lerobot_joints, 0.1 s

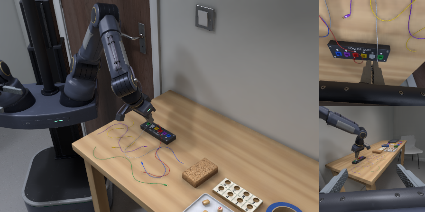R joints -1 13 -5 129 89 63 36, 400 -33 189, 32 94 -7, 95 -33 -1, 110. L joints 10 26 -9 88 -43 75 127, 413 465 59, -28 37 -88, -79 -61 -1, 3. Torso joints 381. Camera 1488 410 840, -83 7 -56, 11 99 -3
{"right_j1.pos": -1.3, "right_j2.pos": 12.8, "right_j3.pos": -4.9, "right_j4.pos": 129.4, "right_j5.pos": 89.1, "right_j6.pos": 62.6, "right_j7.pos": 35.5, "right_grip.pos": 100, "left_j1.pos": 10.4, "left_j2.pos": 26.0, "left_j3.pos": -9.2, "left_j4.pos": 88.0, "left_j5.pos": -42.8, "left_j6.pos": 75.4, "left_j7.pos": 127.0, "left_grip.pos": 3, "t1.pos": 381.3}

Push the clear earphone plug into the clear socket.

{"right_j1.pos": -1.3, "right_j2.pos": 12.8, "right_j3.pos": -4.9, "right_j4.pos": 129.3, "right_j5.pos": 89.1, "right_j6.pos": 62.6, "right_j7.pos": 35.5, "right_grip.pos": 100, "left_j1.pos": 10.0, "left_j2.pos": 26.9, "left_j3.pos": -9.6, "left_j4.pos": 88.1, "left_j5.pos": -43.5, "left_j6.pos": 75.5, "left_j7.pos": 127.8, "left_grip.pos": 0, "t1.pos": 381.3}
